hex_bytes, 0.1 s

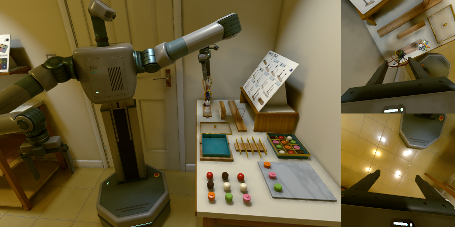R -516 557 602, 0 100 0, 98 0 18, 128. L 237 392 1337, 13 99 5, -43 10 -90, 73. Base. Camera 635, -3 45 89, 100 6 0

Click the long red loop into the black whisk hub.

8008008008008008000007FA80480B800800800815800800800
